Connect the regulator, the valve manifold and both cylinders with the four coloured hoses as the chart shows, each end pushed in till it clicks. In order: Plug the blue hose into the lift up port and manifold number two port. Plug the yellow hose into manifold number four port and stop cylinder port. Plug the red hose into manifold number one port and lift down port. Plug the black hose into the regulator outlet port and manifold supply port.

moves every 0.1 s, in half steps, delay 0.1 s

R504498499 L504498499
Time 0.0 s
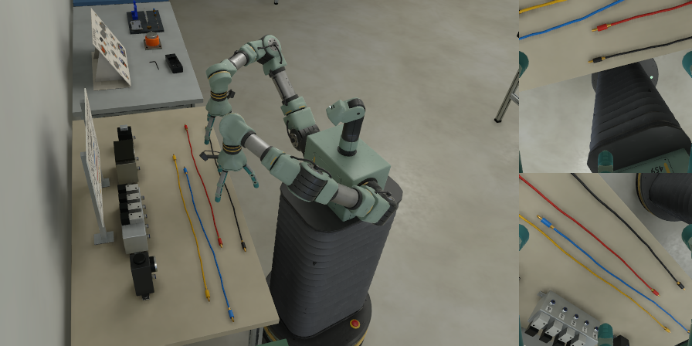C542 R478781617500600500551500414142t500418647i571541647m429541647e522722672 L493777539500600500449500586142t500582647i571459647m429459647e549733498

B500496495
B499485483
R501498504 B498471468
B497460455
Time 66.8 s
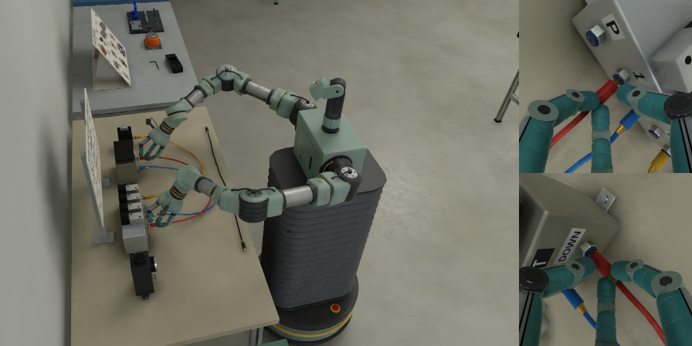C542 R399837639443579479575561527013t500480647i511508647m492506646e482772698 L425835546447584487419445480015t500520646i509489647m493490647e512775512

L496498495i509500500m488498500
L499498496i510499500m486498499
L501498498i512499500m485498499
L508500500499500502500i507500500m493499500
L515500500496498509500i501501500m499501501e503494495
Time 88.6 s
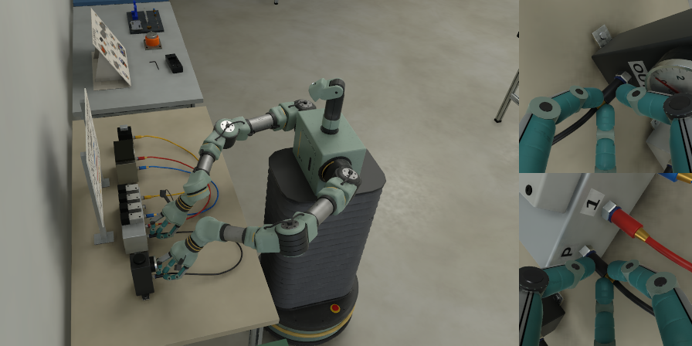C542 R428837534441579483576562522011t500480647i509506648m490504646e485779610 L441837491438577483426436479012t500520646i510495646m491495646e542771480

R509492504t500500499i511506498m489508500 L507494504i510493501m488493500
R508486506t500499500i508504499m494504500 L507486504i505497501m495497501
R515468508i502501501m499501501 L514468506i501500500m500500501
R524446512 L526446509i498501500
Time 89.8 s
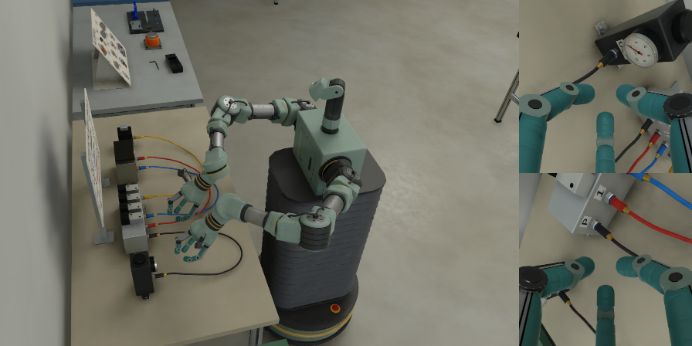C542 R447813538440578482575562522024t500480647i518510647m483510647e486757619 L459813496438577483426436479024t500520646i517490647m483490647e558757475

R542458517 L542458515
L521478509
R507490504
hold
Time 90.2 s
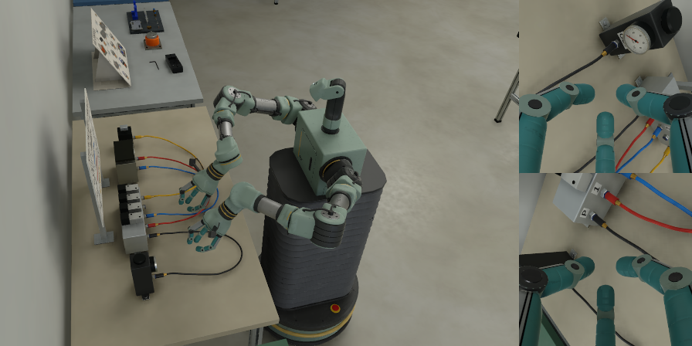C542 R455805541441579483575562522024t500480647i518510647m483510647e488749621 L467805498439577483426436480024t500520646i517490647m483490647e564753474

hold
hold
hold
L503494503
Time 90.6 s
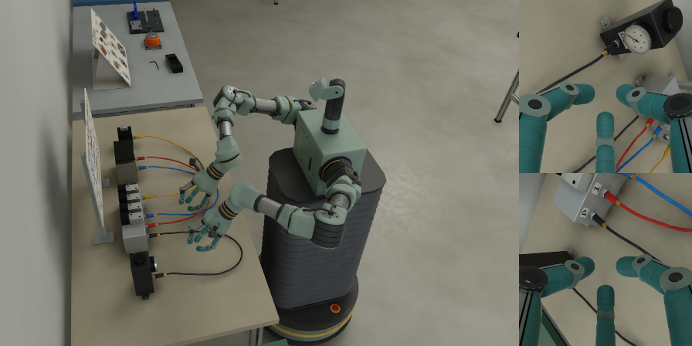C542 R455804541441579483576562522024t500480647i518510647m483510647e488749621 L467805498439577483426437479024t500520646i517490647m483490647e565753474

hold
hold
hold
hold
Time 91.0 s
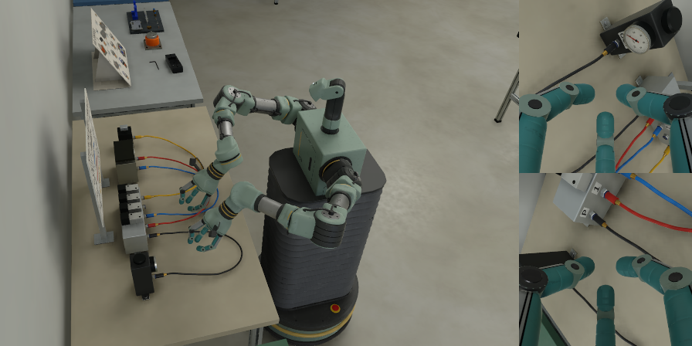C542 R455804541441579483576562522024t500480647i518510647m483510647e488749621 L467805498439577483426437479024t500520646i517490647m483490647e565753474

hold
hold
hold
hold
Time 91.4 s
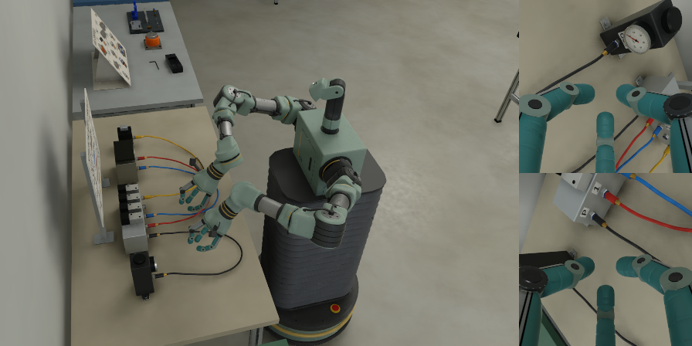C542 R455804541441579483576562522024t500480647i518510647m483510647e488749621 L468805498439577483426437479024t500520646i517490647m483490647e565753474

done
